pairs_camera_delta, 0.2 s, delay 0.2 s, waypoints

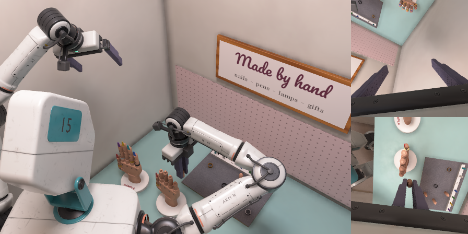R 24 198 1123, 6 73 68, 65 -55 53, 16. L -248 -171 1017, 19 22 96, -98 12 17, 128. Base. Camera 1930, -6 -73 -68

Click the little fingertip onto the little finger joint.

R: position x=-10 y=+0 z=-7 rotation rx=+0.0 ry=+0.3 rz=+0.6 grip=-16 | L: position x=+0 y=+0 z=+0 | base forward=+0 left=+0 turn_left=+0.0
